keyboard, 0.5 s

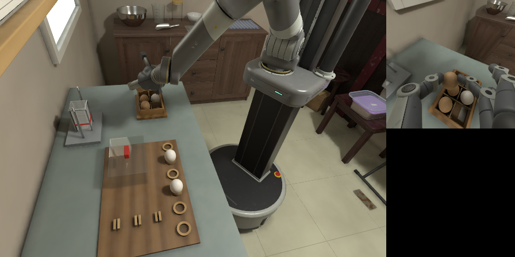R -193 531 862, -52 58 62, 76 -2 65, 28, tips 0 -27 176, 30 94 176, 0 24 178, -30 103 173. Base. Camera 676, 5 67 74, 100 -7 0

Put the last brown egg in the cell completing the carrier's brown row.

> f35 w53 e12 x15
